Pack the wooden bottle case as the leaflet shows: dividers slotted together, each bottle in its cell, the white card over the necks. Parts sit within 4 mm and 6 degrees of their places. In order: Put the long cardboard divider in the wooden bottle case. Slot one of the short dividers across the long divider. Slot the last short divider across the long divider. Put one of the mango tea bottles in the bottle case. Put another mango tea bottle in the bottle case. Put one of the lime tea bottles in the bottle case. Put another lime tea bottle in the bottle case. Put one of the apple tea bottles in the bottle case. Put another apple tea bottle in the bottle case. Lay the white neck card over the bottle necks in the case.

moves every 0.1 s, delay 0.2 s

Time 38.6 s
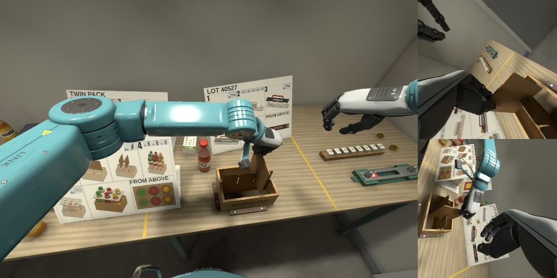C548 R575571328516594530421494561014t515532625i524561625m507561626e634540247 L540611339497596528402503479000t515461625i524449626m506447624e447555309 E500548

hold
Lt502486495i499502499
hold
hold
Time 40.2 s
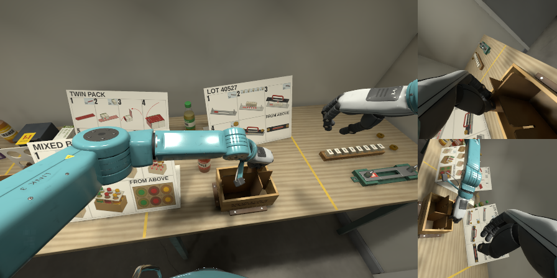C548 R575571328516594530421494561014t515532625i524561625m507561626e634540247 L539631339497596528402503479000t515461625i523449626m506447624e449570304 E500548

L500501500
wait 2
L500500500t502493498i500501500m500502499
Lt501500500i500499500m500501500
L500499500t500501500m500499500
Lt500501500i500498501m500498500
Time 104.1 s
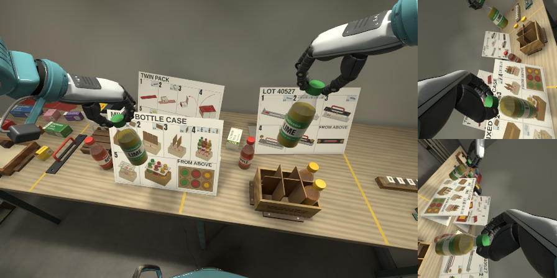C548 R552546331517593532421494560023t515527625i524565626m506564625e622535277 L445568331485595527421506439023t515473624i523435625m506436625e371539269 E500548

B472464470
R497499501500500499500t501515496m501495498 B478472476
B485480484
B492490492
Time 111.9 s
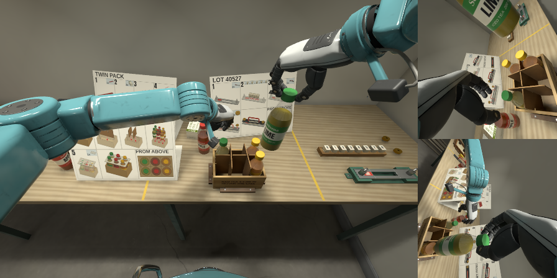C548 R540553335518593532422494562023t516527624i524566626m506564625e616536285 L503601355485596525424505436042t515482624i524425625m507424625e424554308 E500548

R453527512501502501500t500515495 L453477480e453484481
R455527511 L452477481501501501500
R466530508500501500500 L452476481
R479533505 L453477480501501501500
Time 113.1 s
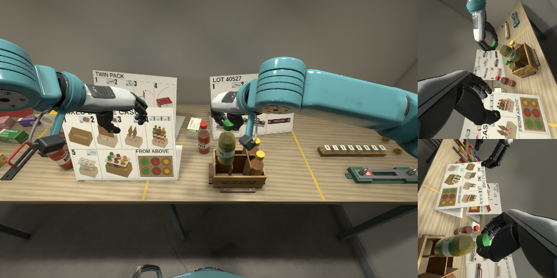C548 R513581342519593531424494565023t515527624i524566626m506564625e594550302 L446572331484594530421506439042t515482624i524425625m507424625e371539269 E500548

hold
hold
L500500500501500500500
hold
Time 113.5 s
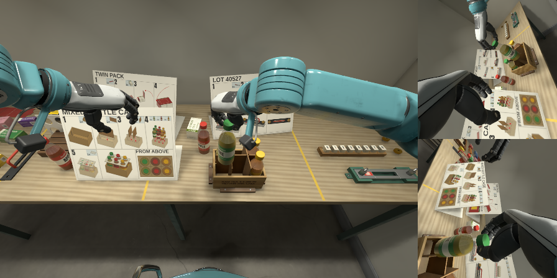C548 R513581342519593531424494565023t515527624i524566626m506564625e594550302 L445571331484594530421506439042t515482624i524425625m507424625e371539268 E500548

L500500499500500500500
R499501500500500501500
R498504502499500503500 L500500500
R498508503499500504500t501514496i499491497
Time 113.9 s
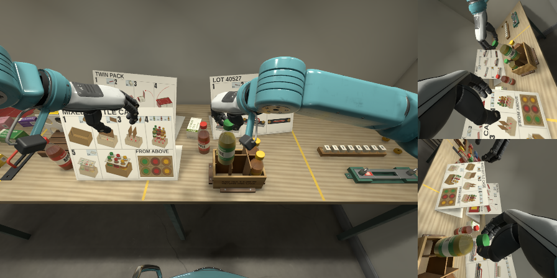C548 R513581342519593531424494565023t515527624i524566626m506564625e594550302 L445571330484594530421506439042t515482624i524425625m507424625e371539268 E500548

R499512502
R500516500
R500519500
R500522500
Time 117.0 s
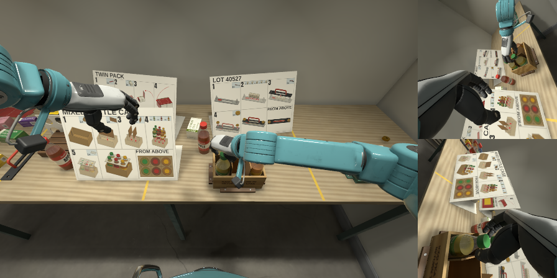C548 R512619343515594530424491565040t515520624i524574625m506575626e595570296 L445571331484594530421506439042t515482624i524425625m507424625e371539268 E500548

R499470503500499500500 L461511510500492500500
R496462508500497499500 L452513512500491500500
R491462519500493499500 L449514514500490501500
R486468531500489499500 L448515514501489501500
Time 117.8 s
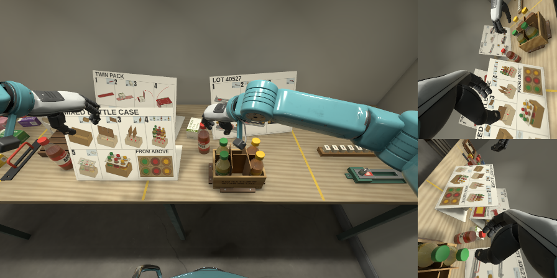C548 R504598360510594534412493547040t515519624i524575625m506575626e587556304 L409581340476594525439506421042t515482624i524425625m507424625e365541250 E500548

R481513542501487500500 L448515514501490501500
R484519535501491500500 L448514513501490500500
R488524526501495500500 L448514513500489500500
R491525519501497500500 L448514514500489501500
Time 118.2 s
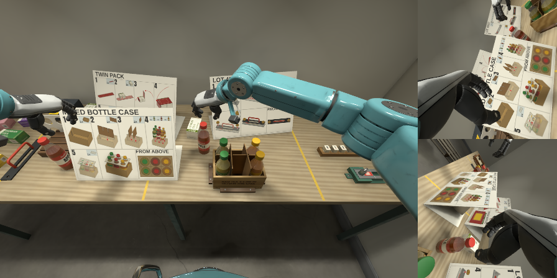C548 R496602377504593536405494529040t515519624i524575625m506575626e572556309 L387587345473594522451506413042t515482624i524425625m507424625e364541246 E500548

R495521512 L449514514500489501500
R498510506 L449514514501489501500
L449516514501490501500
R500500500 L452519515501491501500e503502518
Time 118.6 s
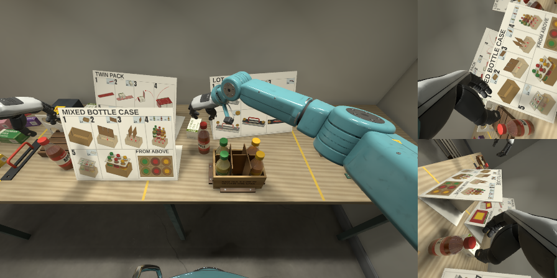C548 R494610383504593536404493526040t515519624i524575625m506575626e564560309 L365593351469593517465506406042t515482624i524425625m507424625e365543249 E500548

L459522516501492501500e505504523
L468524517501494501500
L478527515500497500500
L484526513
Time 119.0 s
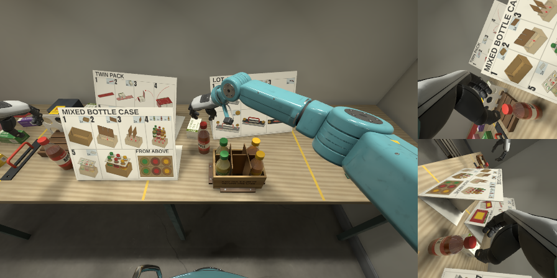C548 R494610383504593536404493526040t515519624i524575625m506575626e564559309 L349600356467593515475507403042t515482624i524425625m507424625e366543255 E500548

L490519510
L496510505
hold
hold
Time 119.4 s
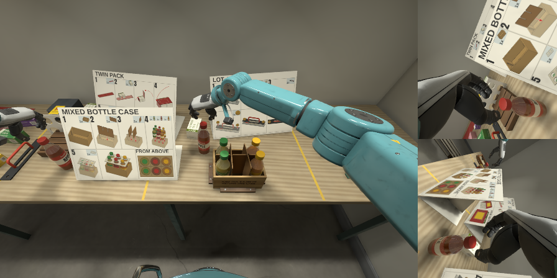C548 R494610383504593536404493526040t515519624i524575625m506575626e564559309 L343610361467593514477506403042t515482624i524425625m507424625e370548264 E500548

hold
hold
L500499501
L501499501
hold
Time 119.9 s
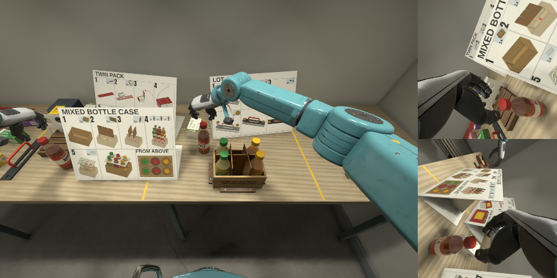C548 R494610383504593536404493526040t515519624i524575625m506575626e564559309 L343610361467593514477506403042t515482624i524425625m507424625e369548264 E500548

hold
hold
R499511501 L499512500
R498522501 L498523500
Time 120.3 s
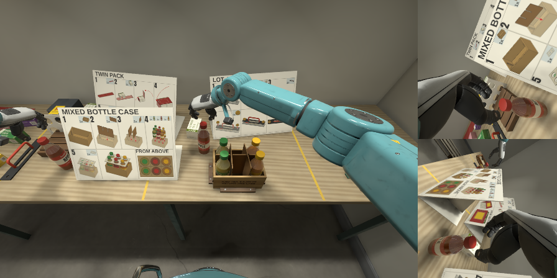C548 R494610383504593536404493526040t515519624i524575625m506575626e564559309 L344609361467593514477506403042t515482624i524425625m507424625e370548264 E500548

R498527501 L498528501
R499524501 L499523501
R499514500 L500514500
L500505499
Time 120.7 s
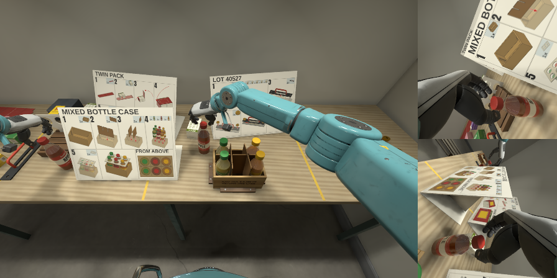C548 R493619383503593536404493526040t515519624i524575625m506575626e560564307 L343619361467593514477506403042t515482624i524425625m507424625e371552267 E500548

R501500500
hold
hold
Rt501506500i500496500m500495500 Lt500494500i500504500m500505500
R500500500
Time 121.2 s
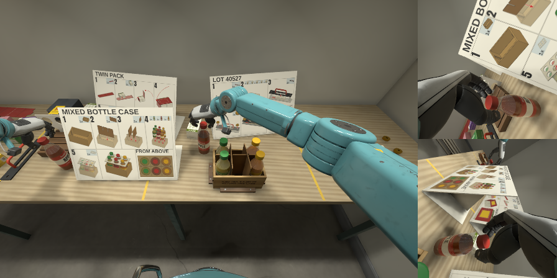C548 R493620383504593536404493526040t515519624i524575625m506575626e560565307 L343620361467593514477506403042t515482624i524425625m507424625e371553267 E500548

Ri500496500m500494500 Lt500495500i500504500m500505500
Rt500504500i500496500m500494500 Lt500496500i500504500m500505500
Rt500499500i500496500m500494500 Lt500496500i500504500m500505500
Rt500498500i500496500m500494499 Lt500501500i500504500m500505500
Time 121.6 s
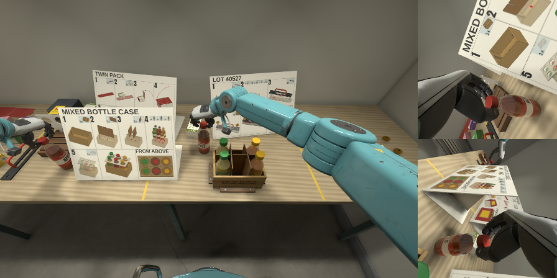C548 R493620383504593536404493526030t515525624i524570625m506569626e560565307 L343620361467593514477506403031t515476624i524429625m506430625e371553267 E500548

Ri500496500m500494499 Lt500501500i500504500m500505500
Ri500496500m500495500 Li500504501m500506500
Ri500496500m500501500 Li500504501m500501500
Ri500496500 Li500506500
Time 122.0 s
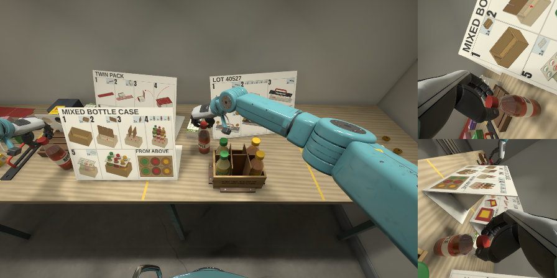C548 R493620383504593536404493526026t515522624i524564625m506562626e560565307 L343620361467593514477507403026t515476625i524435626m506436626e371553267 E500548

Rt500503500i499500500m500498499 Lt500495499i500502499m500503499
Rt501509499i499498499m500494499 Lt501489498i499504498m500506498
Ri499497499
Rt501510498i499495499m500495498 Lt501489497i499505498
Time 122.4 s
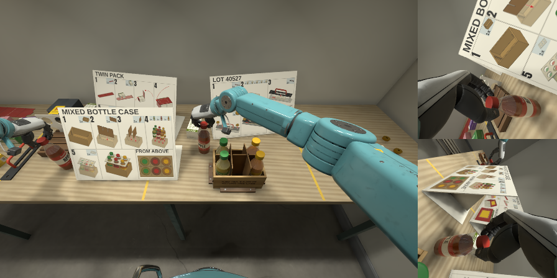C548 R493620383504593536404493526025t515523624i524564626m506562625e560565307 L343620361467593514477507403024t515476625i524436626m507437626e371553267 E500548

R500492500m500494498 L500491500t501488498m499506498
R500476500t500510498e507485504 L500475500
R500459499t500511497i499495498e512476506 L500459499i499506499
R501450496t500513497i499494498m499493497 L502449497t500487496i499507498m500507497
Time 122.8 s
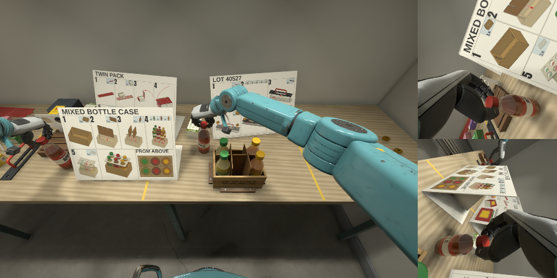C548 R493617383504593536404494526023t516524625i523563626m507561626e561563307 L343617361467593514477506403023t516475625i524436625m506438626e371551266 E500548

R503447493t500514497i499493498 L505446494t500485496i499508498
R504445492 L506444493
R505444490 L508443492
R506444488m500493497 L510443491
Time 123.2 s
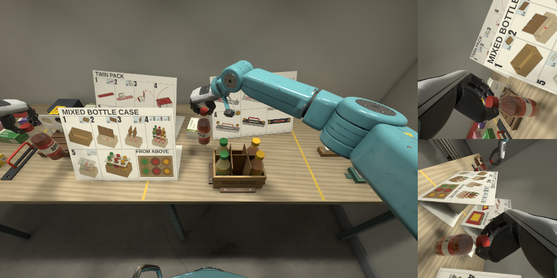C548 R494599382504593537404493527023t516524624i523563625m506561626e566555309 L344599360466593514477507403023t516475624i524436626m506438626e368546262 E500548

R511448484500501500500e520472499 L518448491500501500500
R520455478500503500500e529474496 L530456492500502500500
R530466472500505500500 L543468495500504500500
R538479468500507500500 L552482498500505500500
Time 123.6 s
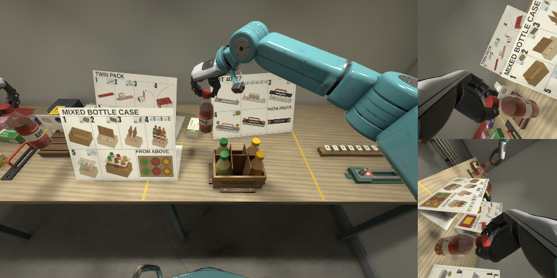C548 R498577376504593537404493528023t516524624i523563625m506561626e573544310 L350577356466593515476507403022t515475624i524437626m506438626e367540256 E500548

R542490466499508500500t499514497 L556492500500506500500
R544496464499509500500 L557497500499506500500e501497507
R544498464499509500500 L557499500499506500500e502496508
R544499464499509500500 L558499500500506499500
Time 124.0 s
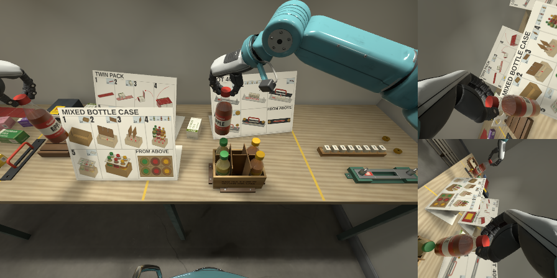C548 R513569363508593536407493537023t515524624i523563625m506561626e591539304 L371570356467593517469507405022t515475624i524437626m506438626e366539255 E500548

R544499464499509500500 L558500500500506499500
R543498464500508500500 L557499501500506500500
R543498464500508499500 L557499501500506500500
R544499464499509499500 L557499500500506500500
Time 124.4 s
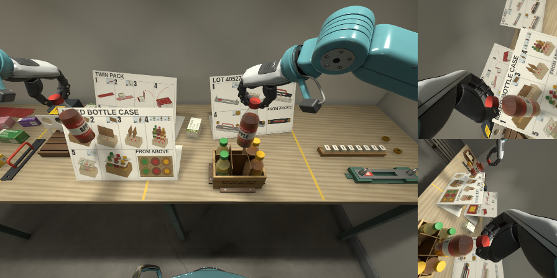C548 R531569348512593535413493549023t515524625i523563625m506561626e609539292 L395570356469593520461506408022t515475624i524437626m506438626e368538260 E500548

R540499468499508500500 L557499500500506500500
R532499474499506500500 L557499500500506499500e516495529
R521499483499504500500e514495475 L557499500500506499500
R510499492 L556499500500506500500
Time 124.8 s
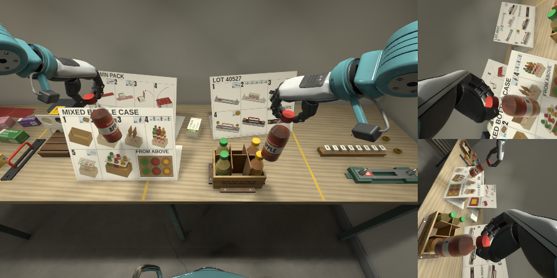C548 R549568333516593533419493559023t515524625i523563625m506561626e625539273 L422570357471593523453507412022t515475624i524437626m506438626e374537274 E500548

L557499501500506500500
L557500501500506500500
L557499501500506500500
L557499500500506500500
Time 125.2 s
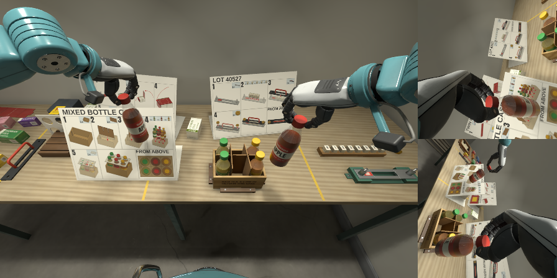C548 R552568331517593533420493560023t515524625i523563625m506561626e627538269 L443570357473593524446506416022t515475624i524437626m506438626e381536284 E500548

L557498500500506500500e536496529
L557498500500505499500e537494526
L557499500500505500500e540494524
L557499500501506500500e543496522
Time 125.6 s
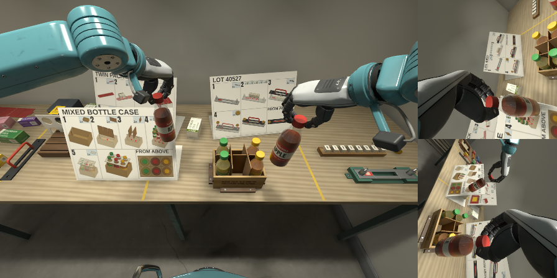C548 R552568331517593532420493560023t515524625i523563625m506561626e627538269 L469569357475593526439506421022t515475624i524437626m506438626e399535299 E500548

L557499500501506500500e544497519
L557499500500506499500
Rt499514496i500494498 L557498500500506499500
L556499500500506500500
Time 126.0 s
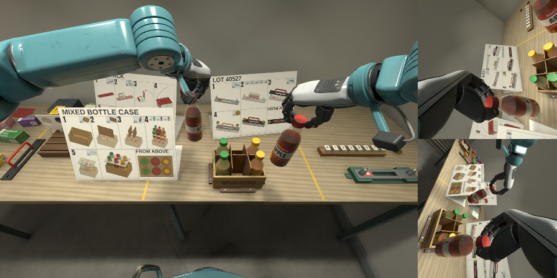C548 R552568331517593533420493560023t515524625i523563625m506561626e627538269 L490570358477593528434506426022t515475624i524437626m506438626e412534306 E500548

L556498500501506500500
L557498500501506500500e549497503
L551505500500506499500e545500501
L539515500500505499500
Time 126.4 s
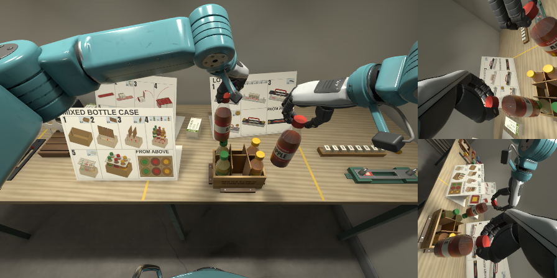C548 R552568331517593532420493560023t514524624i524563625m506561626e627538269 L517570358479593530427506432022t515475624i524437626m506438626e438533311 E500548

L524525500
L509528500
L501523500
L499512500
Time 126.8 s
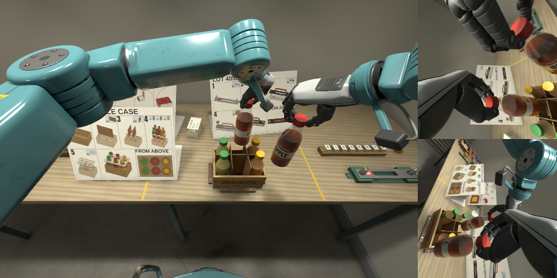C548 R552567331517593533420493560023t514524624i524563625m506561626e627538269 L528576358481593531424506435022t515475624i524437626m506438626e447535310 E500548

hold
hold
hold
hold
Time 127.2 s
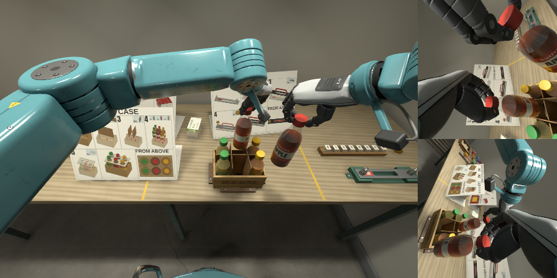C548 R552567331517593533420493560023t514524624i524563625m506561626e627538269 L528581358482593531424506435022t515475624i524437626m506438626e448539310 E500548

hold
hold
L499498499
Rt501514497m500492496
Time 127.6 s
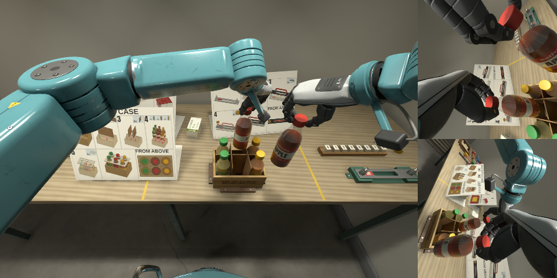C548 R552567331517593533420493560023t514524624i524563625m506561626e627538269 L528581358482593531424506435022t515475624i524437626m506438626e448539310 E500548

hold
hold
L500503501499500501500
L499507502498500500500
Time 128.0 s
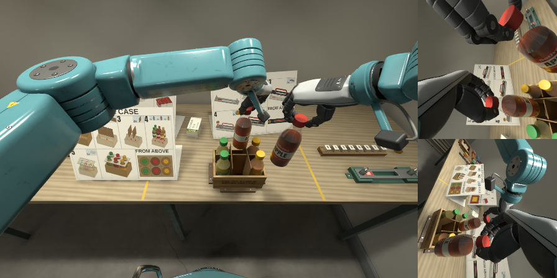C548 R552567331517593533420493560023t515524624i524562625m506561625e627538269 L528581358482593531424506435022t515475624i524437626m506438626e447539311 E500548

L499511501498500500500
L499514501
L500518500
L501521499
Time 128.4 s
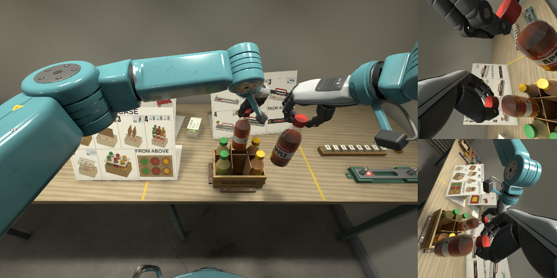C548 R552567331517593533420493560023t515524624i524562625m506561625e627538269 L528584359481594529424505435022t515475624i524437626m506438626e448540310 E500548

L501524498e502509499
L501526498
L501527498
L500529499
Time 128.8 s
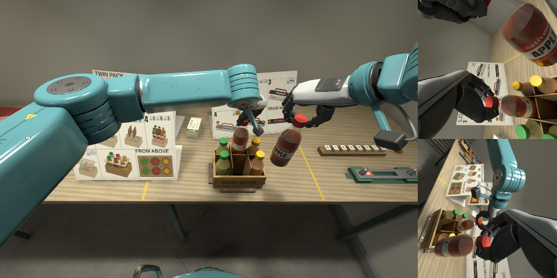C548 R552568331517593533420493560023t515524624i524562625m506561625e627538269 L528596359481594529424505435022t515475624i524437626m506438626e448546310 E500548

L500529500
L500530500e502526495
L500529499
L499527499
